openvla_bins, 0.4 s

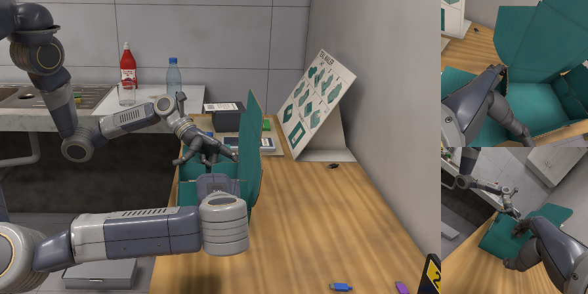R -26 125 794, -5 54 84, -5 -84 54, 56, tips 15 11 124, 24 82 125, 6 82 125, -10 40 66, -22 39 60. L -32 63 1059, 2 83 -55, -98 -9 -16, 96, tips 20 38 105, 21 -135 104, 4 -132 107, -10 -38 59, -20 -35 57. Base. Camera 1335, 1 -92 -40

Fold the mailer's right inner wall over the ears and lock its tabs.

125 127 171 140 127 129 148 128 128 128 128 128 128 128 128 128 128 128 128 128 128 128 128 128 128 128 128 128 255 128 128 128 128 128 128 128 128 128 128 128 128 128 128 128 128 128 128
